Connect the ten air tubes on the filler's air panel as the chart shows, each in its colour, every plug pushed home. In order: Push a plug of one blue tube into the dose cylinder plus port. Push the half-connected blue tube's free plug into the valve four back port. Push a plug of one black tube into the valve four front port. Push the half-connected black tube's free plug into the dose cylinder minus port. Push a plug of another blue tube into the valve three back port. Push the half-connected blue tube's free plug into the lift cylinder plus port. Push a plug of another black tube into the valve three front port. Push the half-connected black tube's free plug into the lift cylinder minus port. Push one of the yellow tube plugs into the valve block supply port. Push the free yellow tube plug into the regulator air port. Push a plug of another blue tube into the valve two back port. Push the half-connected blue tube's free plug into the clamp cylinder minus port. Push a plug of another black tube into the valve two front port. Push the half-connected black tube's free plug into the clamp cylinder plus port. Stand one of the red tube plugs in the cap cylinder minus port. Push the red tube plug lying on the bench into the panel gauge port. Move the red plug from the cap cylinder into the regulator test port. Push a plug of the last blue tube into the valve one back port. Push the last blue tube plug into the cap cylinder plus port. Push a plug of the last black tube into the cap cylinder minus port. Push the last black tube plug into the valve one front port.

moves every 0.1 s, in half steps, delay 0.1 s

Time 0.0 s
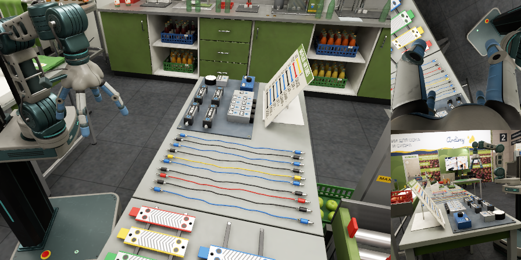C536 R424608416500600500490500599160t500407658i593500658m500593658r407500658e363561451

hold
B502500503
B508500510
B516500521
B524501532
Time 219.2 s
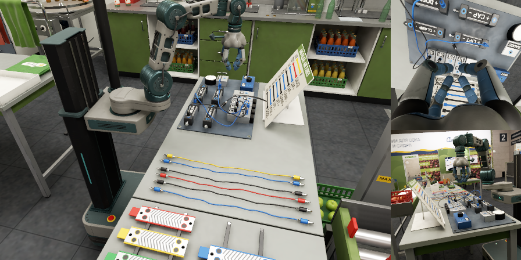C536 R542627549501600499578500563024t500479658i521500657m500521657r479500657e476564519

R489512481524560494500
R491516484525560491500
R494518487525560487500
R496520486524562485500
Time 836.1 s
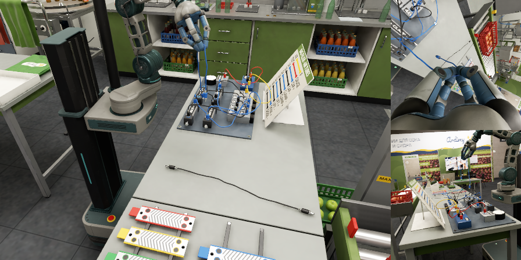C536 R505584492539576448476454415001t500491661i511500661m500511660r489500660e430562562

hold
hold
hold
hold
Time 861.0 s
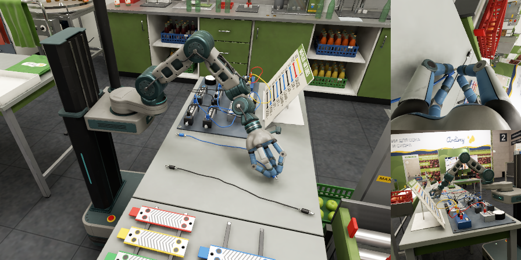C536 R569668419537557427455442432018t500479656i516500654m500516654r480500656e500581491

R493394508500490500500t500504499i498500499m500497499r506500498
R491390509500488500500t500505498i496500498m500496498r508500496
R489390509500486500500t500506497i495500497m500495497r510500495e421454505
R484392509500484500500t500507497i494500497m500494497r511500495
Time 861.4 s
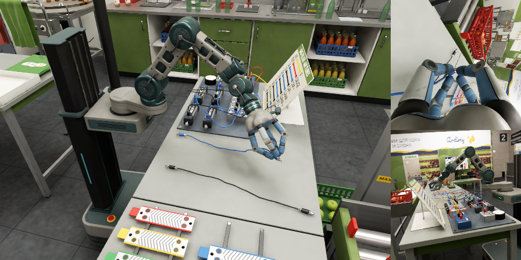C536 R567645422543557430461442429014t500480656i513500653m500513653r481500656e485569493

R480392509499480498500t500508496i494500497m500494497r513500494
R476392511497476499500t500509496i493500496m500493497r514500493
R473394514497472499500
R472394515497472499500r514500493
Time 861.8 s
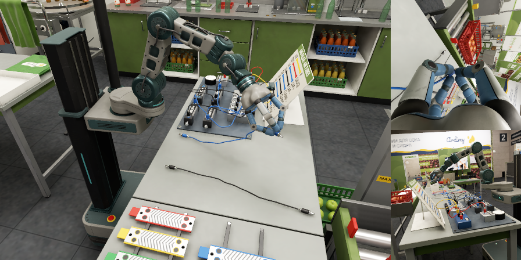C536 R563622424554556437472441424010t500481655i510500652m500510652r482500655e465563494

R470394516498472496500
R472394517498470496500
R470394516498470496500
R471394518499470498500
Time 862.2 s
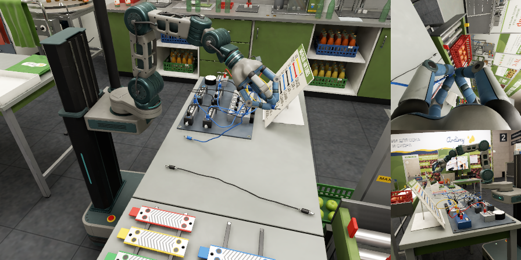C536 R557600428567553448487440421010t500481655i510500652m500510652r482500655e448561495

R470394520498468496500
R469396523498466496500
R463400525498464495500
R461402531496462491500
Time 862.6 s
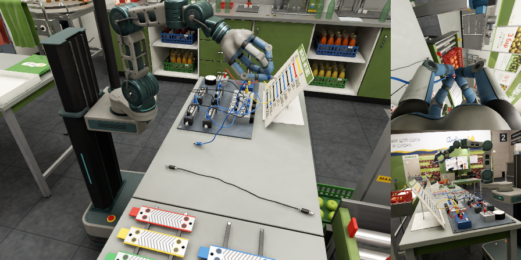C536 R551577433579551464504439421010t500481655i510500652m500510652r482500655e438561492

R459404536496458486500
R459410540497454484500
R459434549499452487500
R462468561500450491500
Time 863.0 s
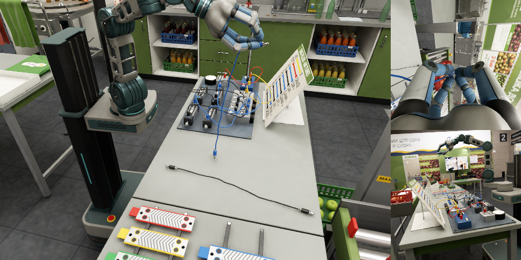C536 R542557442590542488520435427010t500481655i510500652m500510652r482500655e432561480

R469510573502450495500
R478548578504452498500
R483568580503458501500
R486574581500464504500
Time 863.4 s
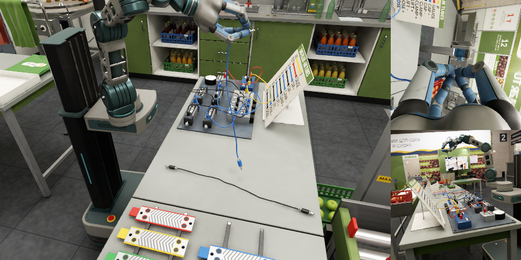C536 R536561458590539519542434437010t500481655i510500652m500510652r482500655e428561476

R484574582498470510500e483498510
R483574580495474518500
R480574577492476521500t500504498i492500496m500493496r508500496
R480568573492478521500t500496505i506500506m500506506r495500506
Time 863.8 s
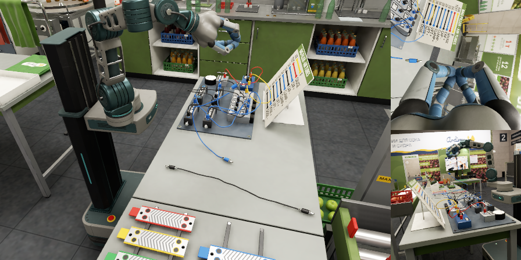C536 R531577475581547536559437450004t500487653i510500652m500510652r489500652e425561480

R487540545495486513500
R496514515t500495503i507500504m500507504r493500504
Rt500503499i495500498m500495498r505500498
Rt500501500i501500500m500501500r499500500
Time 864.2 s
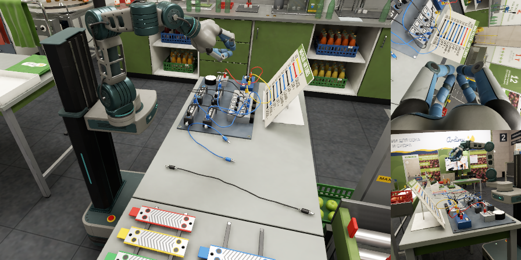C536 R529585483574554541568440457014t500483657i516500657m500516657r484500657e425561481

hold
R499506498499504503500t500488501i514500502m500514502r486500502
R497518493496512506500t500487500i513500501m500513501r487500501
R495534489495520513500
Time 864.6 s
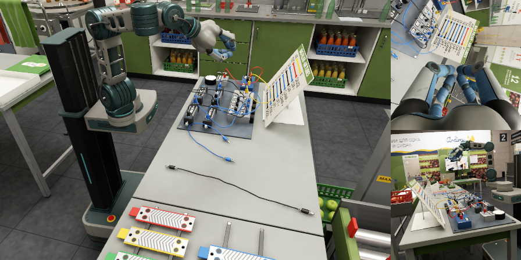C536 R529586483574555539568441456022t500479657i520500657m500520657r480500657e423561483

R493552484492530521500i505500500
R491566480491540528500
R492572482492544532500
R494576481493546534500
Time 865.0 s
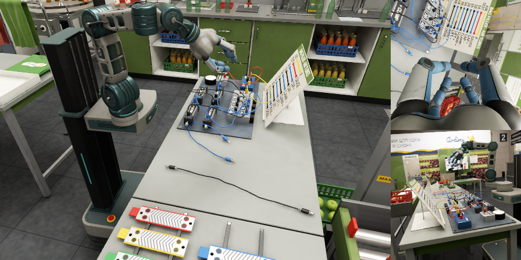C536 R527598479570569518565449443037t500472657i528500657m500527657r472500658e418562491

R495576480496546535500
R494574483499548536500
R496574486501548537500
R500576489505546535500
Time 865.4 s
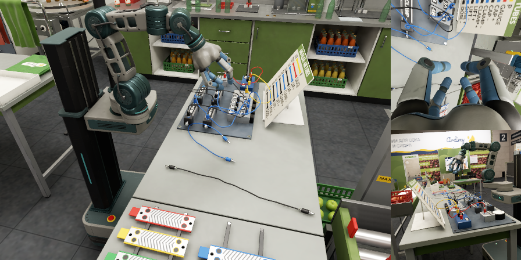C536 R526615474553585496553463424037t500472657i528500657m500528657r472500658e423564495

R502578490507546536500
R503580492509546535500
R505582498513546534500
R505584498514544531500
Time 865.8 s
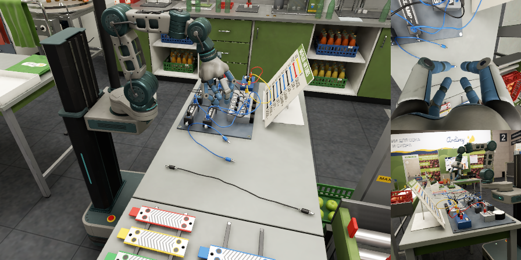C536 R525632472527596489532481407037t500472657i528500657m500528657r472500658e441561495

R507586497517540528500
R506584499516536521500
R505574502512528517500
R503560503509520511500
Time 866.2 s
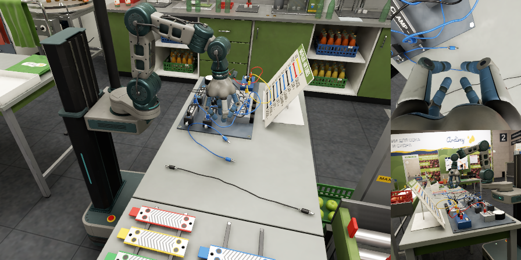C536 R526650472505600496507496400037t500472657i528500657m500528657r472500658e459562493

R504546505507512506500e531508482
R502530504503508503500
R500512500
hold
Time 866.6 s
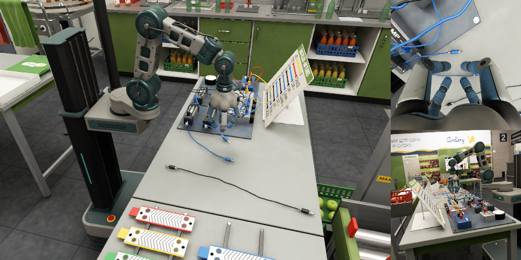C536 R527659473500600500498500400037t500472657i528500657m500528657r472500658e464563490

R500500500
hold
R504506505t500499500i502500500m500502500r498500500
R513522514502496499500
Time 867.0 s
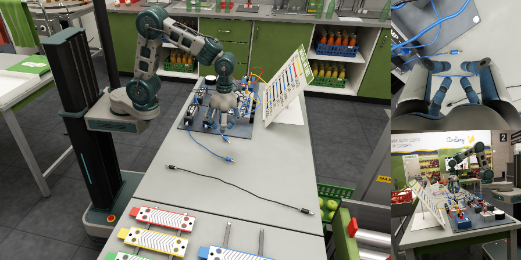C536 R527660473500600500498500400037t500472657i528500657m500528657r472500658e464563490

R519540522502492499500
R519554522500488500500
R517558519500488500500
R512558512
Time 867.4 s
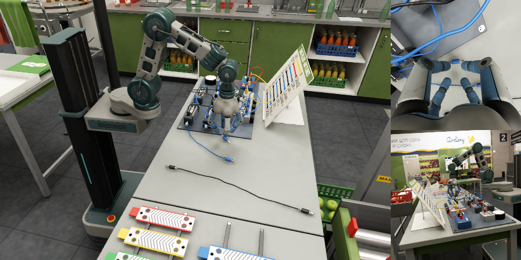C536 R531670477500600500505500400040t500471657i530500657m500529657r470500658e472565490

R506554508500496500500
R502544504
R500530500i498500499m500498499r502500499
R499514498t500505499i491500497m500491497r509500497
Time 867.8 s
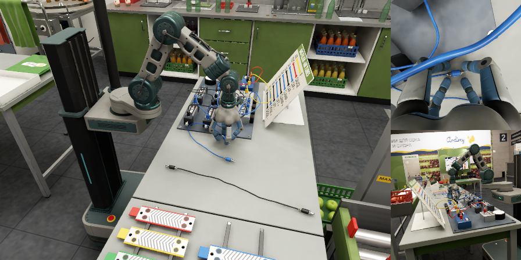C536 R532680478499600500507500400037t500473656i530500657m500529657r471500657e478568490

R500508500t500508497i483500493m500483493r517500493
Ri485500494
Rt500512495i482500491m500482491r519500491
Rm500485493r514500493
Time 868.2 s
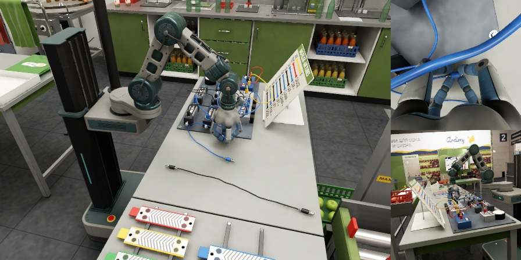C536 R532681478500600500507501400021t500479654i519500653m500518653r483500653e478568490

R500500500i485500493r513500494
Rr512500494
hold
hold
R503480497i485500492
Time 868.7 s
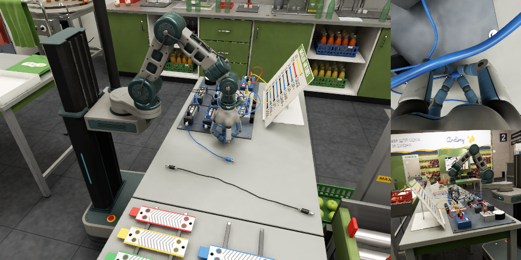C536 R532681478500600500507500400019t500479654i519500654m500518654r483500653e478568490

R507460492500498500500
R519448483499490498500
R531450475500484500500
R542464466500478500500
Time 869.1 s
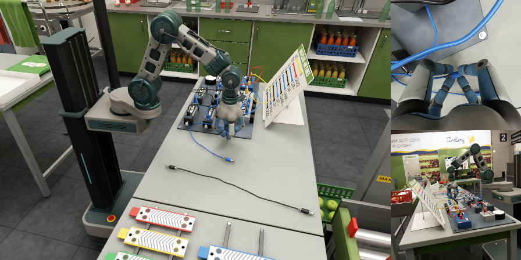C536 R536671475501600500514500401019t500480654i519500654m500518654r483500653e476567489

R548480461500472500500
R551492457500466500500
R551500457500464500500
R552504459500464500500
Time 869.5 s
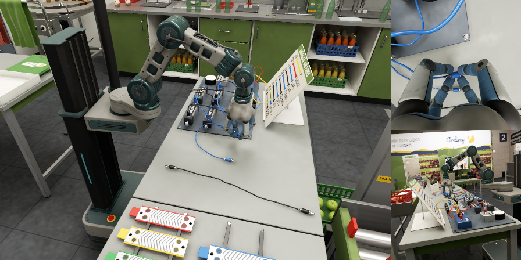C536 R546668466500600501537501407019t500480654i519500654m500518654r483500653e484572485

R551508462500464500500
R550518464499464498500
R548528465499468498500
R541536469497472499500
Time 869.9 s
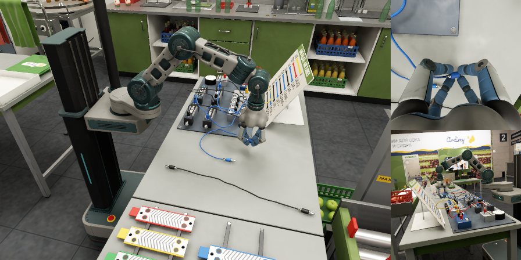C536 R557672459500600501559501420019t500480654i519500654m500518654r483500653e494581480

R531542477497478499500
R518538487499486498500m501486492
R508528494499492498500
R504514498m501486492
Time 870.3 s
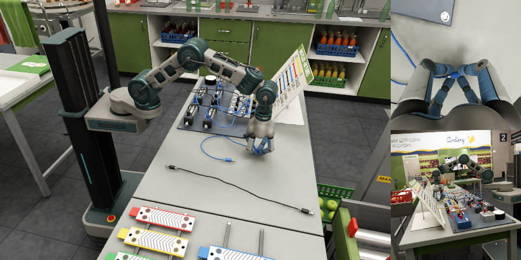C536 R562680455500600500569500427019t500480654i519500654m500518654r483500653e499587478

R500504500m501486492
Rm501486492
Rm501486492
Rt500506498i488500494m501489495r509500496
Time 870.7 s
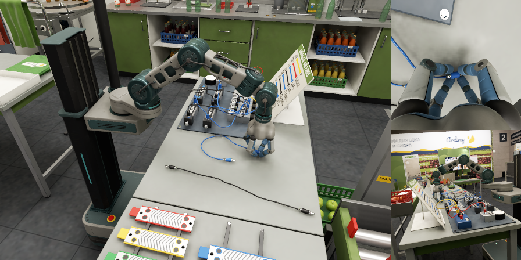C536 R562680455500600500569500428019t500480654i519500654m500518654r483500653e499587478

Rt500502499i496500498m500496498r503500499
R500496500t500499500i501500500m500501500r499500500
R500480500501500497500
R500460500500500491500t500501500i499500500
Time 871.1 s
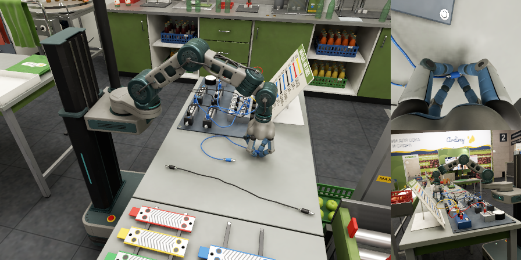C536 R562679455501600500569499428023t500478655i520500654m500520654r482500654e498587478

R496438495498504477500r501500499
R492426493498506461500m500498499
R485434487498508451500t500501499i498500499r502500499e391432492
R483452481497508444500
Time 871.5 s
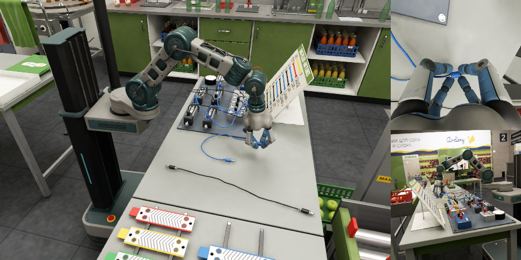C536 R561665454526596498564481425023t500478655i520500655m500520654r482500653e482574478

R481470478496508443500t500502499
R482482480495508445500t500502499m500497500
R481490482494508452500m500497499
R481496482495508460500i497500499r503500500
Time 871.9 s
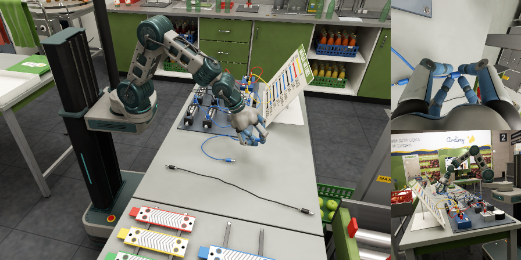C536 R558660449561579492546456423022t500478654i520500654m500519654r482500653e464567476

R483498486497506469500i497500498r503500499
R487500491496502477500m500497498
R493500494497502488500t500502499
hold
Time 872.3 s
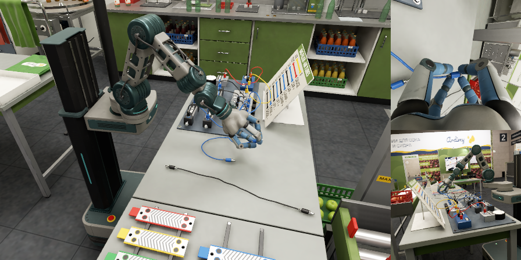C536 R556659446573567488536448423022t500478654i520500654m500519654r482500654e460566474

Rt500503499m500496499r503500499
Ri496500499
R497496499t500497502i502500502m500502502r497500502
R493478499t500502500i495500498m500495498r505500498
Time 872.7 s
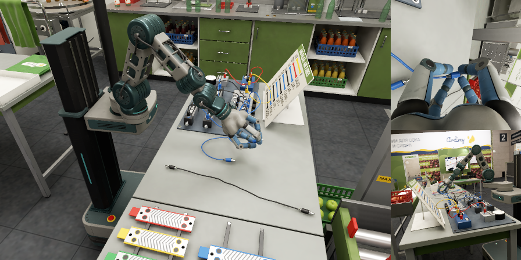C536 R556659446573567488535447423022t500478655i520500654m500519655r482500654e460566475

R485456496t500508496i486500493m500486493r514500493
R474432492501500497500t500511495i483500491m500483491r517500491
R469416490500502496500t500511495i485500493r516500492
R465408490i489500495m500492496r516500492
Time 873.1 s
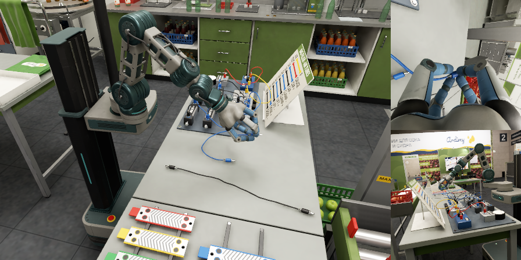C536 R551646445574566487534447422014t500480654i515500652m500513652r484500653e449563478

R464408492500500496500
R461408491500500496500t500510495i490499495r516499491
R458408490500500496500i489499495r516499491
R457408493498500495500i489499494m499492496r516499490
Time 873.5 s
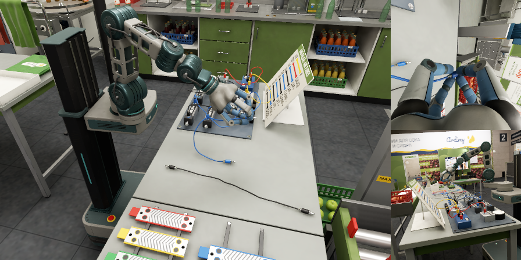C536 R543626443576563487532446422014t500480654i515500653m500513652r484500654e434561484

R456410494497500493500i489499494m499492496r517499490
R454410494499500492500i489498494m499492496r517498490e444504516
R453410493500500491500i489498494m499492496r517498490
R453412493499498492500i489498494m499493496r517498490
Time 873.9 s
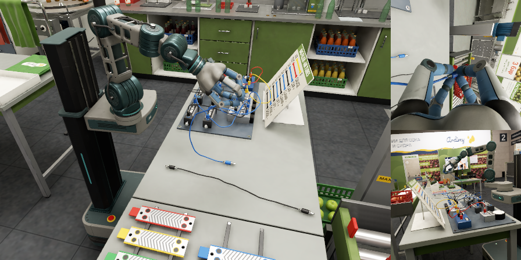C536 R533606441580558486528443423014t500480654i515500653m500513652r484500654e422562489

R454412494499498492500i489498494m499493496r517498490
R453410493498500490500i489498494m498493496r517498490
R452410491500500489500i490497494m498493496r517497490
R452412491499502487500i490497494m498493496r517497490
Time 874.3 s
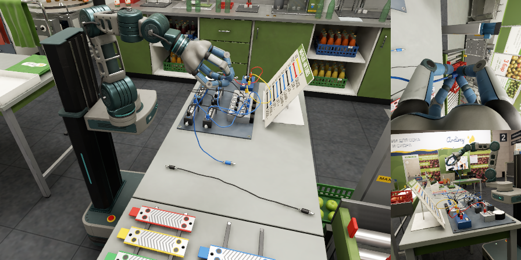C536 R523587440584552485524440424014t500480654i515500653m500513652r484500654e414562492

R452414491498502486500i490497494m498493497r517497490
R452412491497502484500i490497495m498493497r517497490
R452412491497502484500t500511495i490496495m498493497r517497490
R455414492497502484500i490496495m498494497r517496490
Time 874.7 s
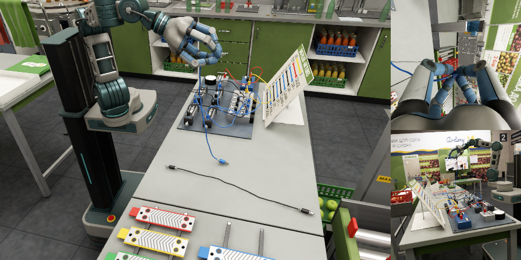C536 R512568438589542482515436425014t500480654i515500653m500513653r484500654e409562493

R456418495497502484500i490496495m497494497r517496490
R462428498496500486500i490496495m497494497r518496490
R468440497497500488500i490496495m497494497r518496490
R479456496498500490500i490496494m497494497r518496489
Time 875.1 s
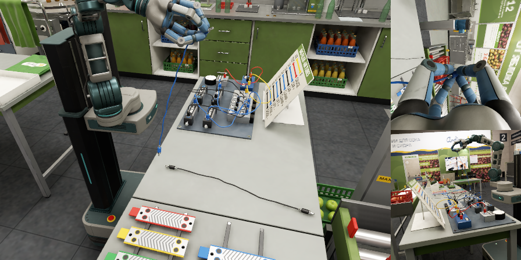C536 R504552437592533480508433426014t500480654i515500653m500513653r484500654e406562492

R486470498499500492500i490496494m497495497r518496489
R494484501t500511494i490496495m497495497r518496489
R498494501499498498500i491496495m497495497r518496489
Ri491495495m497495498r519496489
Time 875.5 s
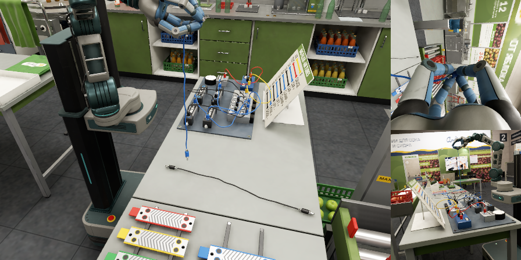C536 R502548436593530480506433426014t500480654i515500653m500513653r484500654e405561491

Ri491495495m497495498r519496488
Ri491495495m497495498r519495488
Rt499512494i491495495m497495498r519495488
Ri491495495m497496498r519495488
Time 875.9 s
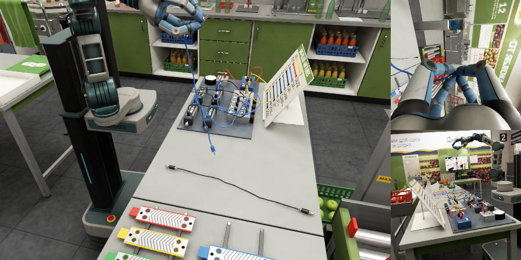C536 R502548436594529481506432427014t500480654i515500653m500513653r484500654e405561491

Ri491495495m497496498r519495488
Ri491495495m497496498r519495488
Ri491495495m496496498r519495488
Rt499512494i492495496m496496498r519495488
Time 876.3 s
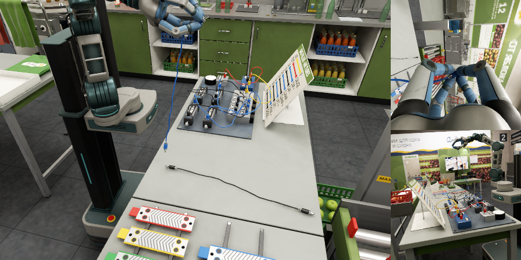C536 R502548436594529481506432427014t500480654i515500653m500513653r484500654e405561491

Rt499512494i492495496m496496498r519495488
Rt499512494i492494496m496497498r519495488
Rt499512494i492494496m496497498r519495488
Rt499512494i492494496m496497498r519495488
